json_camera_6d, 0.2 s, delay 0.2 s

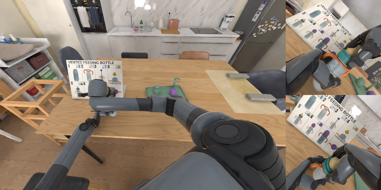R -211 38 650, 0 72 70, -1 -70 72, 52, tips 17 13 123, 27 82 125, 6 81 125, -14 42 56. L -207 83 699, 85 -27 45, 51 61 -61, 45, tips 17 -15 124, 26 -76 125, 6 -77 124, -15 -78 121. Head -30 45. Camera 618, 0 -71 -70
{"right": {"position": [-0.211, 0.038, 0.650], "rotation": [-1.000, 0.010, -0.008, -0.013, -0.698, 0.716], "gripper": 0.052, "thumb": [0.017, 0.013, 0.123], "index": [0.027, 0.082, 0.125], "middle": [0.006, 0.081, 0.125], "ring": [-0.014, 0.042, 0.056]}, "left": {"position": [-0.207, 0.083, 0.699], "rotation": [0.107, -0.747, -0.656, 0.512, 0.607, -0.608], "gripper": 0.045, "thumb": [0.017, -0.015, 0.124], "index": [0.026, -0.076, 0.125], "middle": [0.006, -0.077, 0.124], "ring": [-0.015, -0.078, 0.121]}, "head": [-0.521, 0.780]}

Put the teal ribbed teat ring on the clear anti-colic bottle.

{"right": {"position": [-0.211, 0.039, 0.648], "rotation": [-0.941, -0.224, 0.253, 0.338, -0.660, 0.671], "gripper": 0.054, "thumb": [0.016, 0.012, 0.123], "index": [0.027, 0.083, 0.125], "middle": [0.006, 0.082, 0.125], "ring": [-0.014, 0.042, 0.056]}, "left": {"position": [-0.208, 0.083, 0.700], "rotation": [0.105, -0.747, -0.656, 0.512, 0.606, -0.608], "gripper": 0.030, "thumb": [0.020, -0.053, 0.112], "index": [0.025, -0.054, 0.119], "middle": [0.006, -0.065, 0.121], "ring": [-0.016, -0.073, 0.121]}, "head": [-0.519, 0.780]}
